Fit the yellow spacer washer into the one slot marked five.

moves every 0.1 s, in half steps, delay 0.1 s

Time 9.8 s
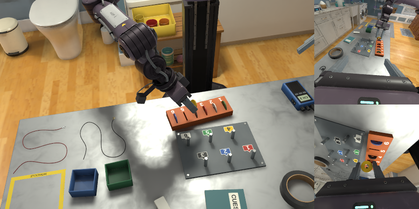C548 R512675405551586506460518590036e445617467 L598644412419547465461500592110e663622512

R479504517527516484500e502488496
R481506517525514486500e506492496
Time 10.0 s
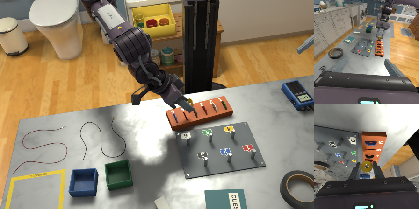C548 R509675407558580513468507595036e444615467 L598644412419547465461500592110e664622512

R487512513517510491500e508498496
R495518508510506495500e508498498
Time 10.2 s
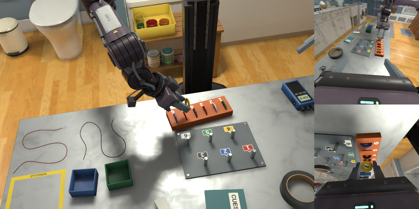C548 R508676408561578516472502596036e444615467 L598644412419547465461500592110e664622512

R498514506
hold
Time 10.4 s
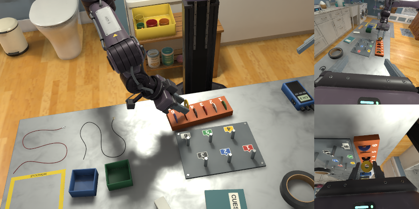C548 R507678408562577517474500596036e444615467 L598644412419547465461500592110e664622512

hold
hold
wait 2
